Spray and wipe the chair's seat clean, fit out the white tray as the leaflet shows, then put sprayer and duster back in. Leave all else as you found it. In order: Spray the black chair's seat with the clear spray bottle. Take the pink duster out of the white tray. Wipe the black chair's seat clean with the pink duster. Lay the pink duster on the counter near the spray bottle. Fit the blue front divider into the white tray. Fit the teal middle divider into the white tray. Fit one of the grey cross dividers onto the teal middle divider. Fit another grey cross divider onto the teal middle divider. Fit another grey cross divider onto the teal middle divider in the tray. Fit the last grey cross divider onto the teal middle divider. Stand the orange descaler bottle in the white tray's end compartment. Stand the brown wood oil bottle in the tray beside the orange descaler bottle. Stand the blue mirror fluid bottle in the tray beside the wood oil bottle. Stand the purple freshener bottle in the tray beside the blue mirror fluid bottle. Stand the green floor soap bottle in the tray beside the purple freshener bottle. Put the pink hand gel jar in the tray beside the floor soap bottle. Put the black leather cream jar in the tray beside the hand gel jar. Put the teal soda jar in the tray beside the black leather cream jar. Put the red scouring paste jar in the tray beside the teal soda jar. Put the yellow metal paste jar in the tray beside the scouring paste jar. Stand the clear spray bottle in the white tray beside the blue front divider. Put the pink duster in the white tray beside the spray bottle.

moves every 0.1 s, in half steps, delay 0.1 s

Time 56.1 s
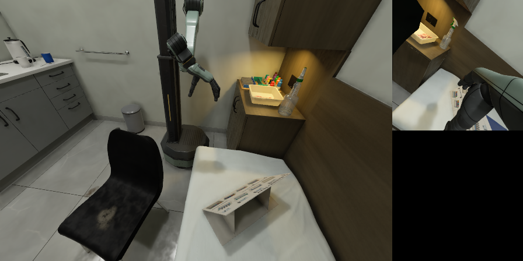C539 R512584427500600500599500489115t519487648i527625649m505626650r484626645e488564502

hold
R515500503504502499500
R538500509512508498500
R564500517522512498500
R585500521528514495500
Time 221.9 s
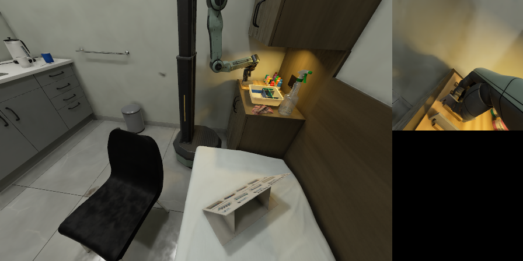C539 R630627622511599505507494600000t520546648i530565649m508564649r486548576e544581569

Rr500500497
R500496500r500501497
R500478500m498492496r500501497
R500458500
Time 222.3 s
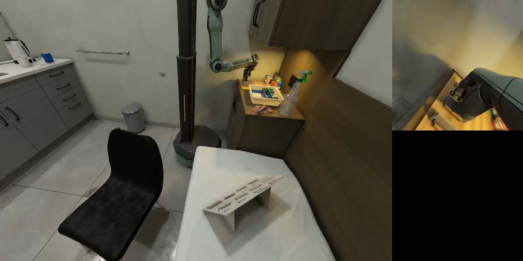C539 R630626622511599505507494600000t520546648i530564650m509563649r486549572e544581569

R500448498r500501497
R500448498
R505454495502502502500
R512462486505502505500r500502499
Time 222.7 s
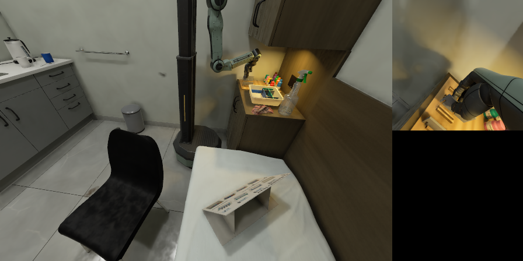C539 R630615621511599506507493600000t519546648i530564650m507563649r486550569e545580569

R526466463512504508500
R540468440518504509500
R546474422520502508500
R545480412517502505500
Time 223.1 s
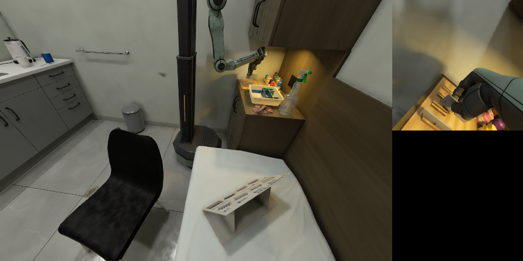C539 R636607612506599516510483598000t519546648i530564650m507563649r486552568e551579568

R542486409512502500500
R538490408509502496500
R533496406507500495500
R531500405503500493500
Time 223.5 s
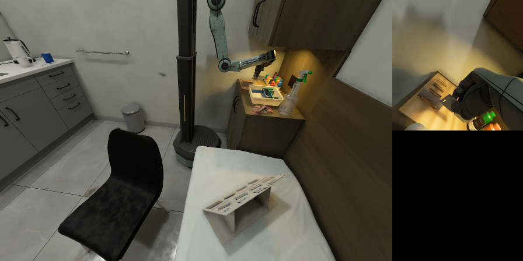C539 R645604592507596526511473596000t519546648i530564650m507563649r486552568e560577562

R529502405499500492500
R525504406495500493500
R523506404491502496500
R521506405489502496500
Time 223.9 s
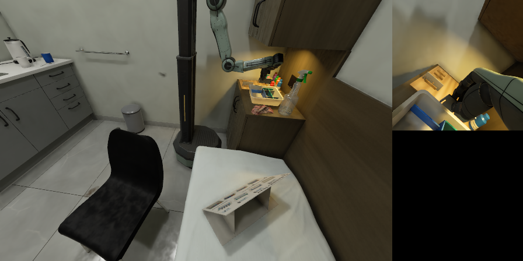C539 R651605571512596526510473596000t519546648i530564650m507563649r486552568e566575555

R519506405485502497500
R519504407482504499500
R517500415478506504500
R515498426479508506500
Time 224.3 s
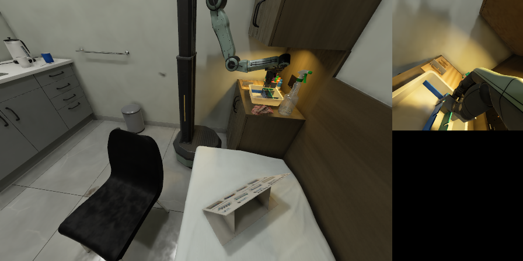C539 R656606549514598516512483598000t519546648i530564650m507563649r486552568e572571547

R511502449485506505500
R507510472490504502500
R504530491494502501500
R502544498
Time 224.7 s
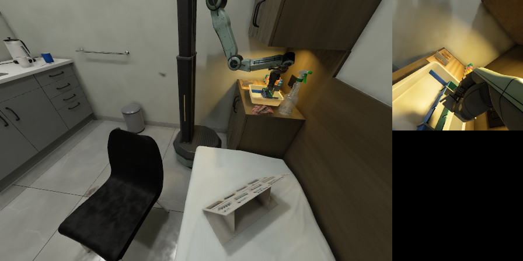C539 R658608539511599506516492598000t519546648i530564650m507563649r486552568e576568543

R500532502
hold
hold
R498498500
